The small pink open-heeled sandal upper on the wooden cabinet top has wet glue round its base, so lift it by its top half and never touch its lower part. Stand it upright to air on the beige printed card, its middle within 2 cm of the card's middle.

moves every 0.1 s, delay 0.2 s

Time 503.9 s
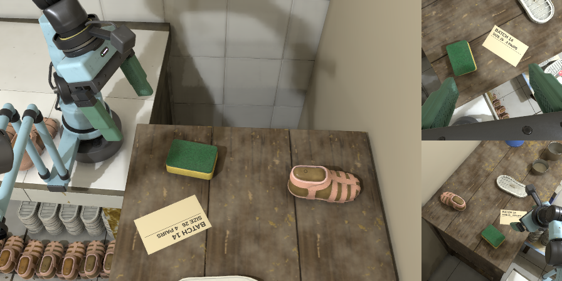C553 R468634364537591479463494407094

hold
R506502500500499499500
R516506500501498497500
R531511500501496493500
R544516501501494490500
R553520501501493489500
R557523501501492489500
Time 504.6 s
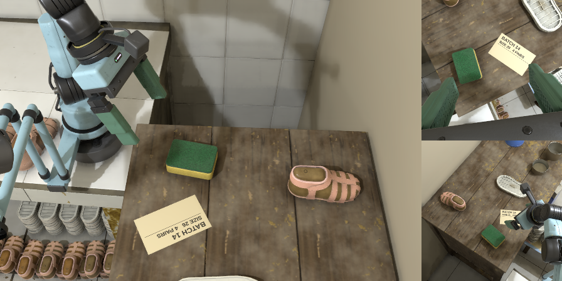C553 R474636364541589481465496406094

R558524501500493489500
R557525501500493489500
R556526501499493490500
R556527501499493491500
R555528501498493491500
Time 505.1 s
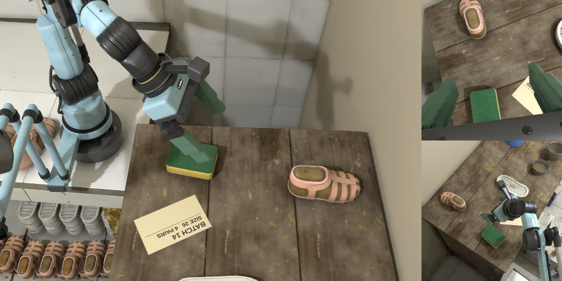C553 R503649364559579488477502403094

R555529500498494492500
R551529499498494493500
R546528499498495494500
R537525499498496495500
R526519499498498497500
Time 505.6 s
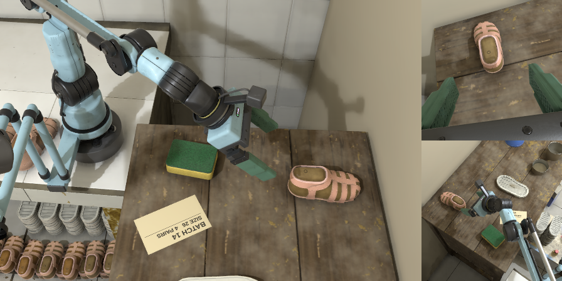C553 R529662364570571493488502401094

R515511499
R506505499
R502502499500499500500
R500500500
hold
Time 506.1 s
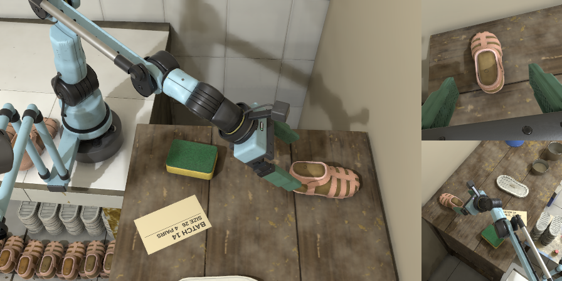C553 R538669364573568493491500400094

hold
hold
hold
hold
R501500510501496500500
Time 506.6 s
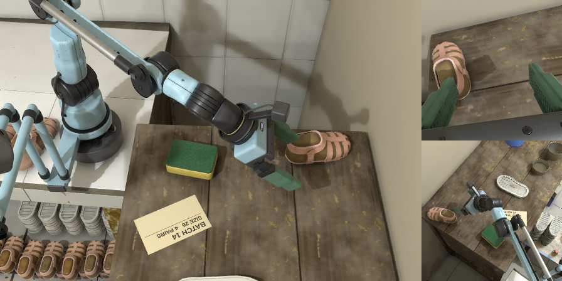C553 R538669364573568494492500400094

R501501521502492500500
R504502535502487500500
R507505540501484500500
R514512534499484500500
R520519522498487499500
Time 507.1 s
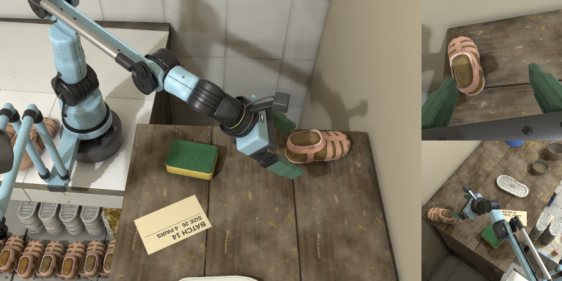C553 R539670373573568504503502400094

R522521511498492499500
R519518506
R514514503
R511510502
hold
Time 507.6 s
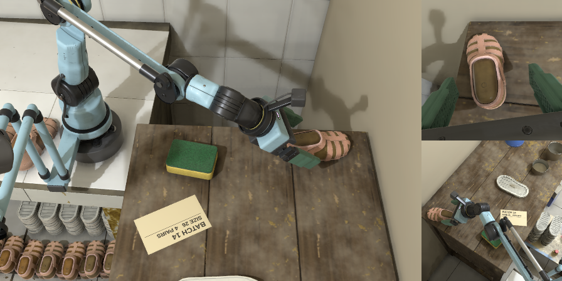C553 R548678382572568514519500402094

R502502500
hold
R500500500500500500460
R500500500500500500460
R500500500500500500460
R500500500
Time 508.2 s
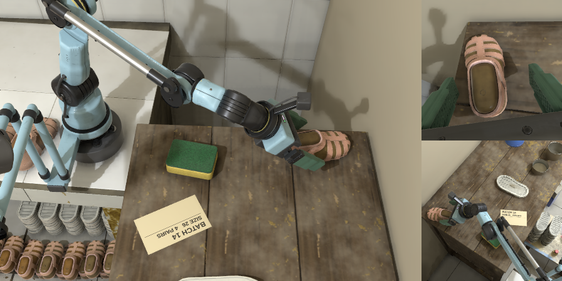C553 R550680382572568513519500402094

R500500500501500500460
R500500500500500500460
R500500500500500500460
R500500500500500500490
R500499500500500500490
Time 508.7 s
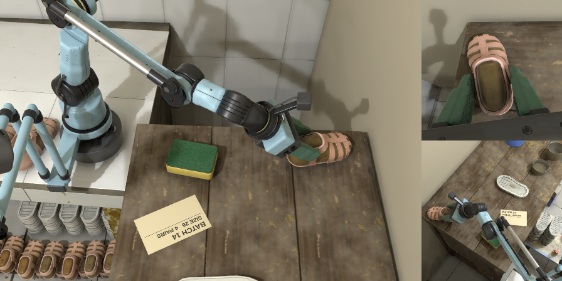C553 R550680382572568514519500402048

R500497500500500500490
R500492499
R499487499
R498483499
R497480498
R496479498
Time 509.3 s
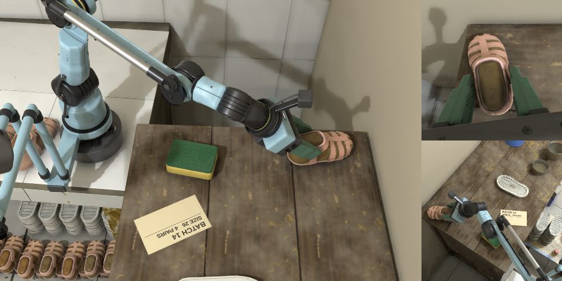C553 R550677382572568514519500402048

R496481498
R497487499
hold
hold
hold
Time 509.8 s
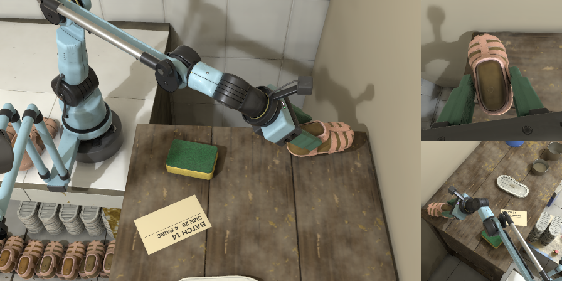C553 R548669381572568514519500402048

R493497496500503500500
R484494491500507500500
R470492485500512499500
R461493481500515499500
R452495477500519500500
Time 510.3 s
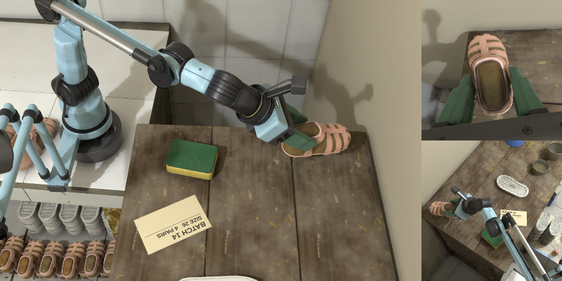C553 R544667379572568509513500401048

R447496475500521500500
R443497474500522500500
R442498473500521500500
R442499473500522500500
R442500473500522500500
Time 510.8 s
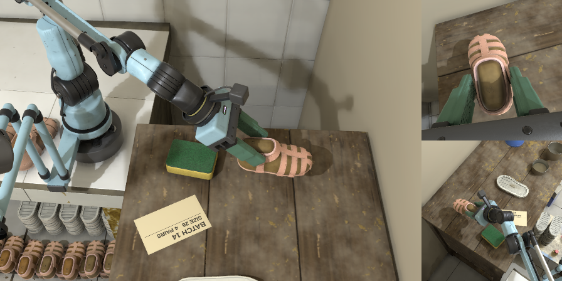C553 R523665369573568488484500401048

R443502473500522500500
R444504473500521501500
R448506476500520500500
R453509479500518500500
R462515483500516500500
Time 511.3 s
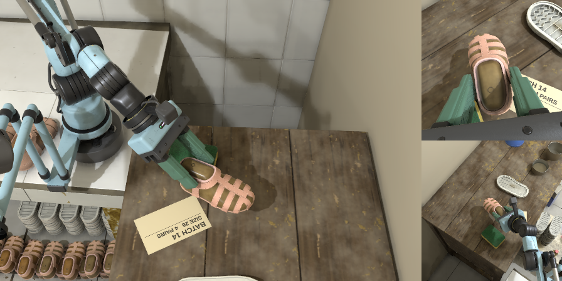C553 R492666355563568462448500415048

R471520486500514501500
R482523492500509500500
R491522496500505500500
R497519499
R499514500
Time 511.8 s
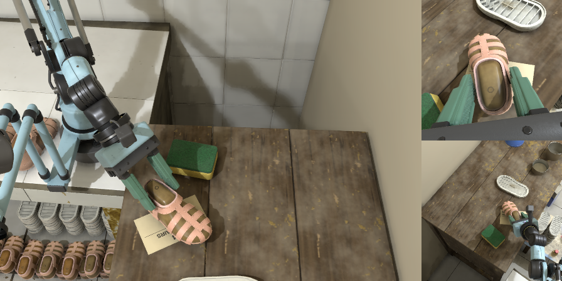C553 R478673348553568449431500428048

R500508500
hold
hold
R500501500500500500524
hold
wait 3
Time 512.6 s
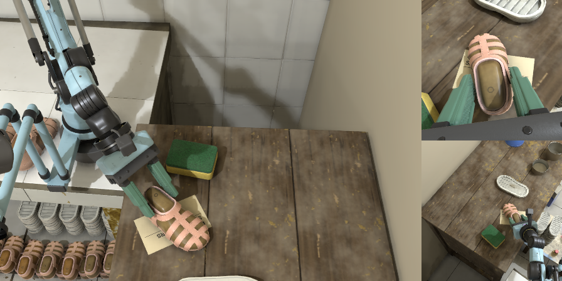C553 R477680348552568448430500429047

hold
R500498501
R499492503
R498483506
R496470509
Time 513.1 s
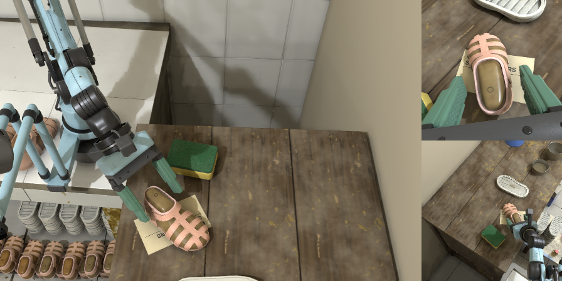C553 R477680348552568448430500429071

R495459511
R495454510
R496455509
R497463506
R498474504
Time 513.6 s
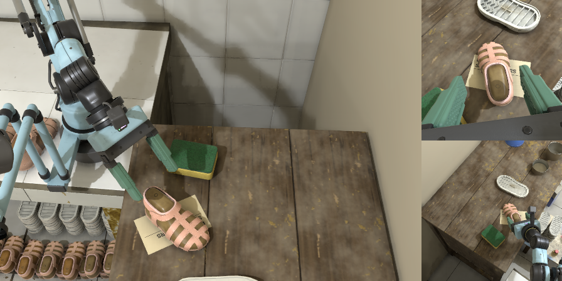C553 R475665352552568449430500429071

R499486501
hold
hold
hold
hold
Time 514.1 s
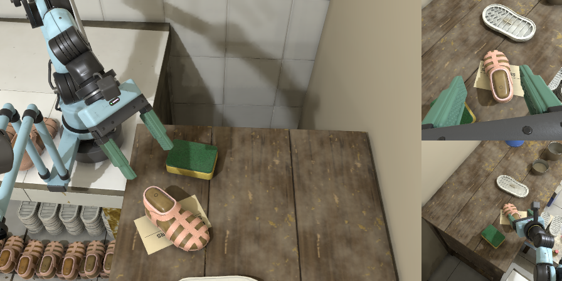C553 R474653354552568449430500429071

hold
hold
hold
hold
hold
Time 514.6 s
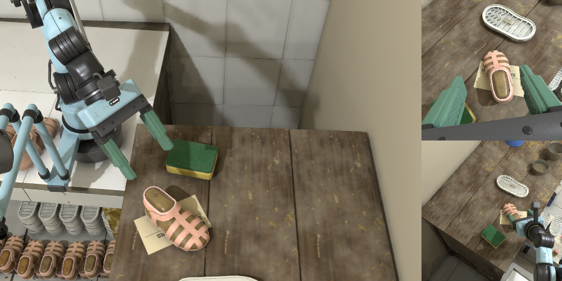C553 R474654354552568448430500429071

hold
hold
hold
hold
hold
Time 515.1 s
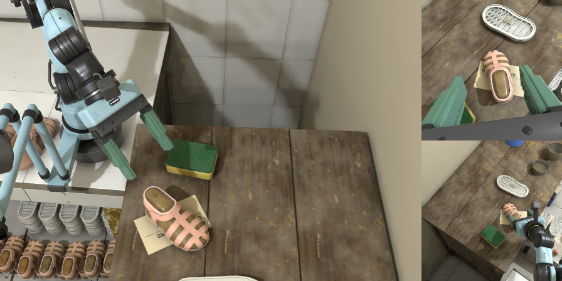C553 R474654354552568448430500429071

done
